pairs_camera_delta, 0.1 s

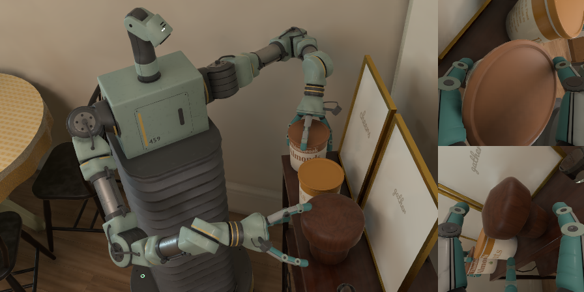R 196 208 1166, 97 -2 24, -14 76 63, 142, tips 0 -82 147, 71 41 147, -71 41 147. L 270 -4 1439, -12 99 10, -29 6 -95, 131, tips 0 81 147, 66 -38 148, -55 -32 147. Camera 2049, -8 -74 -67

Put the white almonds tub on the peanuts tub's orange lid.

R: position x=+0 y=+0 z=+0 | L: position x=-1 y=+1 z=+1 rotation rx=+0.1 ry=+0.2 rz=-0.2 grip=-17 thumb thumb_x=-1 thumb_y=-16 thumb_z=+4 index index_x=-5 index_y=+3 index_z=+2 middle middle_x=+15 middle_y=+14 middle_z=+0
